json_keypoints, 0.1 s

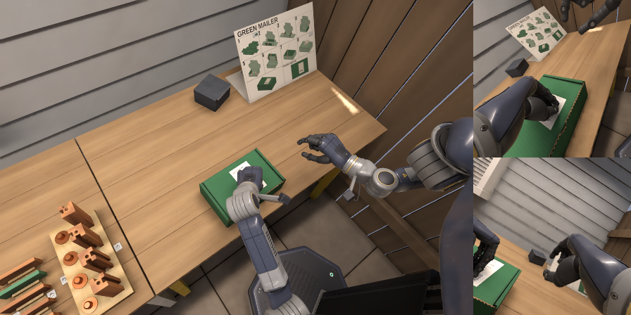R 356 -233 206, 73 -7 -68, 65 -20 73, 15, tips 15 26 124, 15 68 125, 7 43 74, -10 40 66, -21 39 59. L 425 -99 92, -13 -24 -96, -48 86 -15, 0, tips 15 -41 125, 21 -51 126, 4 -49 125, -12 -50 121, -28 -53 110. Base. Camera 341 283 896, 21 -46 -86, -85 -52 7
{"right": {"points": [268.2, -224.6, 286.9, 344.7, -230.0, 192.9, 367.8, -236.9, 218.8], "thumb": [14.9, 25.5, 124.2], "index": [15.3, 68.4, 125.2], "middle": [6.7, 43.4, 73.8], "ring": [-9.6, 40.0, 65.8], "little": [-21.4, 39.2, 59.4]}, "left": {"points": [440.9, -70.3, 206.9, 420.5, -90.6, 90.0, 430.2, -107.8, 93.0], "thumb": [14.9, -41.2, 124.6], "index": [21.3, -51.5, 125.7], "middle": [4.4, -48.7, 124.6], "ring": [-12.3, -49.7, 120.8], "little": [-28.0, -52.8, 109.6]}, "base": [0.0, 0.0, 0.000]}

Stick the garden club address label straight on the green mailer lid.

{"right": {"points": [268.7, -224.6, 286.8, 344.2, -229.7, 191.7, 369.1, -237.2, 219.5], "thumb": [14.9, 21.5, 124.2], "index": [15.3, 72.0, 125.1], "middle": [6.6, 43.4, 73.8], "ring": [-9.6, 39.9, 65.8], "little": [-21.6, 39.0, 59.6]}, "left": {"points": [441.7, -69.0, 208.5, 419.4, -88.8, 91.8, 429.1, -106.1, 94.6], "thumb": [14.9, -44.7, 123.5], "index": [20.9, -48.4, 124.7], "middle": [4.6, -48.9, 124.6], "ring": [-12.6, -51.2, 121.8]}, "base": [0.1, -0.1, 0.000]}
